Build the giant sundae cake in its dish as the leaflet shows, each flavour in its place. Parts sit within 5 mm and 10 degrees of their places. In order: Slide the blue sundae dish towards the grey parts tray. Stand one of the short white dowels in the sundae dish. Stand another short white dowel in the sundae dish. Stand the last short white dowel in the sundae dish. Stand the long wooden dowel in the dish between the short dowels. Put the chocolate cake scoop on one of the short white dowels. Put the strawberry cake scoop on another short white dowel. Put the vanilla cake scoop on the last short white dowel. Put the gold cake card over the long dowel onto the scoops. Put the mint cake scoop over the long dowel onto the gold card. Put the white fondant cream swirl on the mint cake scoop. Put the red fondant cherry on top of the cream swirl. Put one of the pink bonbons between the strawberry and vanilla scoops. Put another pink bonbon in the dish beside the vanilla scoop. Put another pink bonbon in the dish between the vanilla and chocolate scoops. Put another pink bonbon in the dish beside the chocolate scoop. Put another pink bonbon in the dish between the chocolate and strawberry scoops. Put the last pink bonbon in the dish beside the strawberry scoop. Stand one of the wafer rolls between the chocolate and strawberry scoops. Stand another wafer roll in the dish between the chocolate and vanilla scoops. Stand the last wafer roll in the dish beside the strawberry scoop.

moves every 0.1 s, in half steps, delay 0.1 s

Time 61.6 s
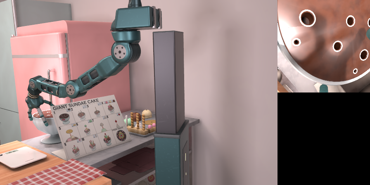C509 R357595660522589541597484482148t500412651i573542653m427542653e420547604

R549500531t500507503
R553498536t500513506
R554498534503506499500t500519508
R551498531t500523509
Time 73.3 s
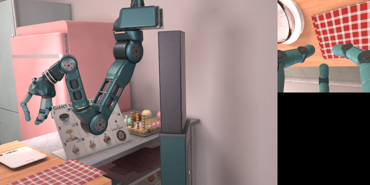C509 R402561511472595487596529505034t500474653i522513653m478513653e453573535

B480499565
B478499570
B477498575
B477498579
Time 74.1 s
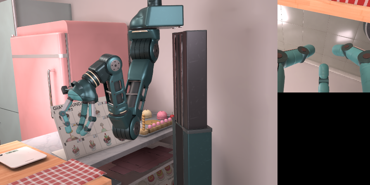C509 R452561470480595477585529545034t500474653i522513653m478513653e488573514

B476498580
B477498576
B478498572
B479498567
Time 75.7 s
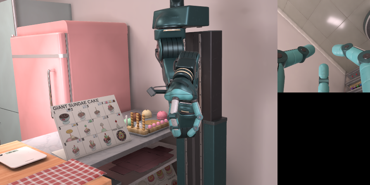C509 R531562458495595470552528581034t500474653i522513653m478513653e542573514

B446500498
B439500498
B435500498
B433500498
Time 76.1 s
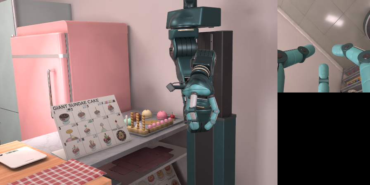C509 R548561474494595470552529581034t500474653i522513653m478513653e558573528

B432500498
B434500499
B438500499
B443500499
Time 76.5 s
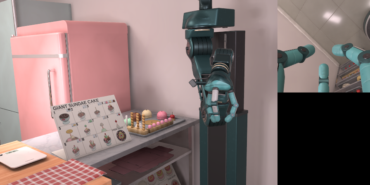C509 R570561493494595470551529581034t500474653i522513653m478513653e580573547

B450500499
B460501499
B471501499
B482501500
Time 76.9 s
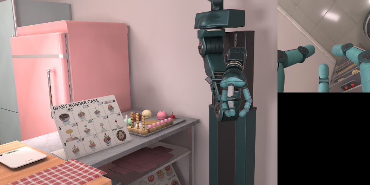C509 R586561507494595469552529581034t500474653i522513653m478513653e596573562

hold
B500500498
B504500491
B506500482
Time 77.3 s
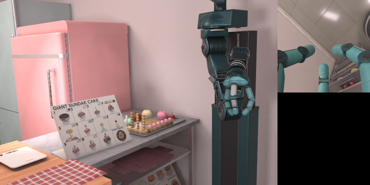C509 R589561510494595470552529580034t500474653i522513653m478513653e599573565

B508500474
R499500502 B509500466
B511500459
B513500452
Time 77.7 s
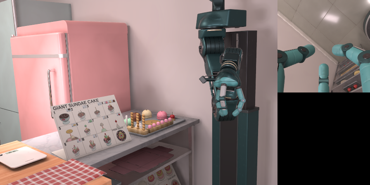C509 R578561510492595470558529576034t500474653i522513653m478513653e592573564

B515500446
R496500500 B516500440
B518499434
B519499428
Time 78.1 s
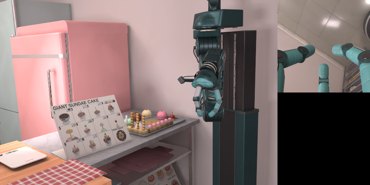C509 R555561512487595472569529567034t500474653i522513653m478513653e577573563

B520499425
B521499422
B522499419
B523499415
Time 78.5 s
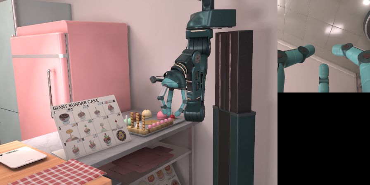C509 R524561522482595475582529550034t500474653i522513653m478513653e557573567

B524498413
B524498412
B523498413
B523498414
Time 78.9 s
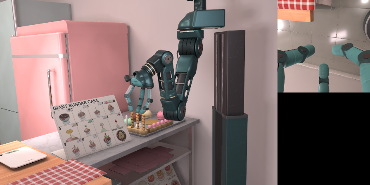C509 R492561541476595481592529528034t500474653i522513653m478513653e535573576

B523498415
B522498418
B522498420
B521498424
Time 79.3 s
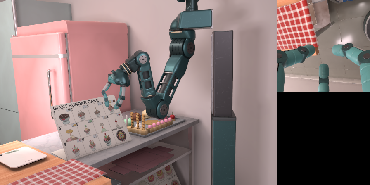C509 R467561567472595487596529505034t500474653i522513653m478513653e517573590

B520499428
B518499434
B517499438
B515499443
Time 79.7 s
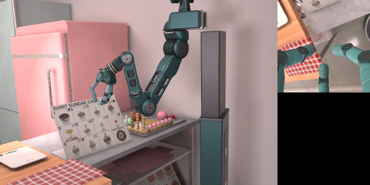C509 R450561594470595493594529484034t500474653i522513653m478513653e505573606

B514499449
B512499456
R500500498 B510499464
B508499471
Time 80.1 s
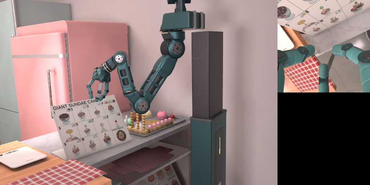C509 R442561615469595498591529470034t500474653i522513653m478513653e498573619

B506499479
B504500486
R502500498
hold
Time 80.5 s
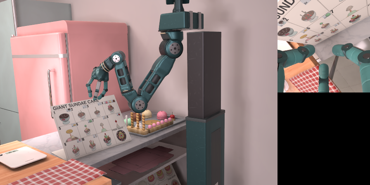C509 R439561625469595500589529464034t500474653i522513653m478513653e495573624

hold
hold
hold
hold
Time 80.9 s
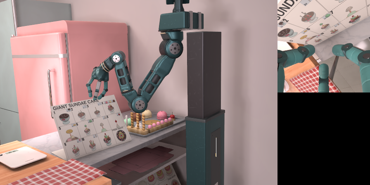C509 R440561624469595500588529463034t500474653i522513653m478513653e495573624

E504500
E523500
E554500
E589500
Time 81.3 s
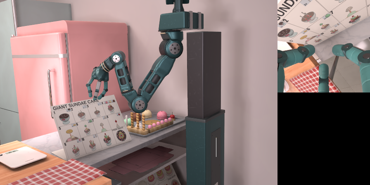C509 R440561625469595500588529463034t500474653i522513653m478513653e495573624

E618500
E634500
E636500
E623500
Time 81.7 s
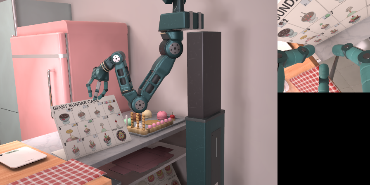C509 R440561625469595500588529463034t500474653i522513653m478513653e495573624

E597500
E561500
hold
hold
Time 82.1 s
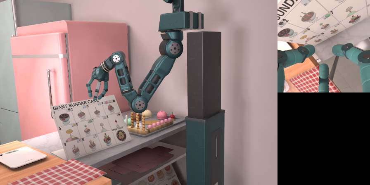C509 R440561625469595500588529463034t500474653i522513653m478513653e495573624

hold
hold
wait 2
R503500510503504500500
R506498524503508500500
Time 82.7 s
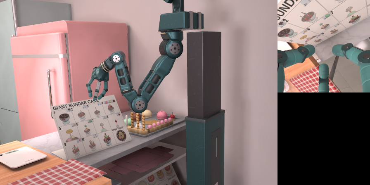C509 R440561625469595501588529463034t500474653i522513653m478513653e495573624

R511498537506514501500
R515500549507520499500
R521506557508526501500
R527508560510530500500
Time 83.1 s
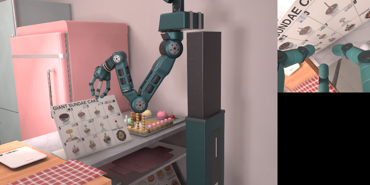C509 R442561634469595508583531454034t500474653i522513653m478513653e496574626

R534510560512534499500
R538512559512534499500
R541514559512534496500
R547516560511536494500
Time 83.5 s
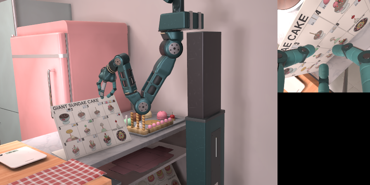C509 R450564647473594522570535438034t500474653i522513653m478513653e500577628

R549516560509536493500
R552516564508536491500
R556518568507534489500
R558520574505534491500
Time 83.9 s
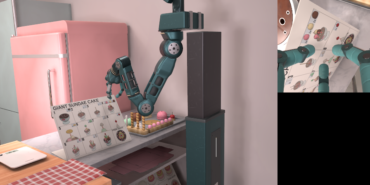C509 R461567660486593533554536424034t500474653i522513653m478513653e504579631

R559522579503532490500
R560524580500530490500
R555528581495524491500
R549530583491518495500
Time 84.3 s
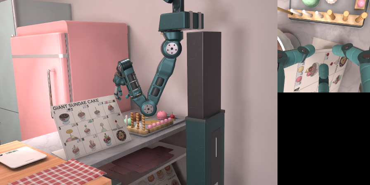C509 R474572677500594535538533413034t500474653i522513653m478513653e510582639

R539532579484510499500
R526532569481502505500
R511530557478496507500
R503526546477492510500
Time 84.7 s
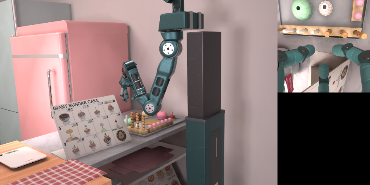C509 R481579693502597523533521408034t500474653i522513653m478513653e516584649

R497520532480490510500
R496516521485492509500
R494510512491494507500
R496506508495496506500
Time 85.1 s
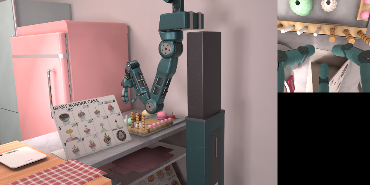C509 R480583699494599509537510408034t500474653i522513653m478513653e519583656

hold
R500502500
hold
hold
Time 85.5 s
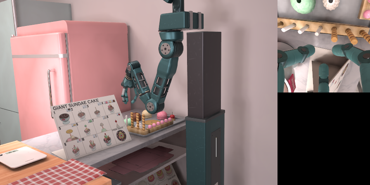C509 R480584699492599507538510408034t500474653i522513653m478513653e520584656

R496508505499500498500
R493518511498498497500
R491530517496498495500
R489540521496500495500
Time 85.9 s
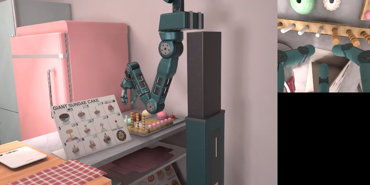C509 R479587701494600506539508408034t500474653i522513653m478513653e520584656

R485548527496500495500
R484554525494500495500
R488550517494500495500
R492544509496500495500
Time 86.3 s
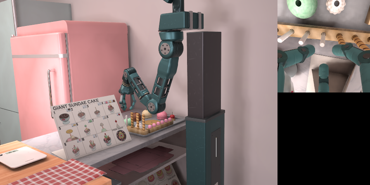C509 R476597706498600502539502408034t500474653i522513653m478513653e521584656

R495532504498500497500
R497520500
R499510498
R499504498500500500500
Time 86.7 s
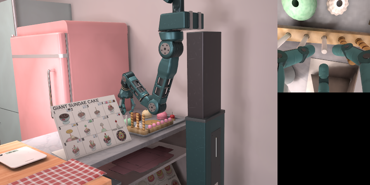C509 R475603706500600500539500408034t500474653i522513653m478513653e522584656

R500500500
hold
R500500500t500503500i497498500m503498500
R500512500t500505500i495497500m505497500
R503524500t500505500i495497500m505497500
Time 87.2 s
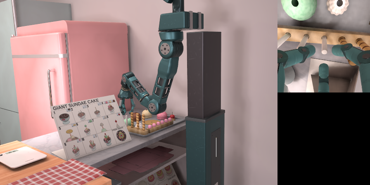C509 R475604706500600500539500408031t500476653i521512653m479512653e523585655

R503532500t500505500i495497500m505497500
R500532500t500505500i495497500m505497500
R500526500t500505500i495497500m505497500
R500516500t500505500i495497500m505497500
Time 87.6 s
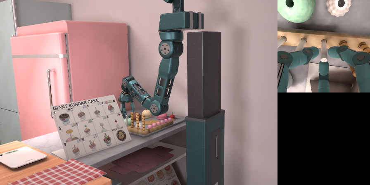C509 R475610706500600500539499408017t500482653i515508653m486508653e525586653

R500508500t500505500i494497499m506497499
Rt500505500i494497499m506497499
Rt500502499i496498498m504498498
Rt500507496i491495494m509495494
Rt500511493i485491490m515491490
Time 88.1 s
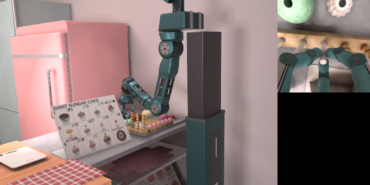C509 R475612706500600500539500408008t500487653i511506653m489506653e526586653

Rt500513493i483490489m517490489
Ri484491490
Rm516491490
R500498500
R500486500
R500472500
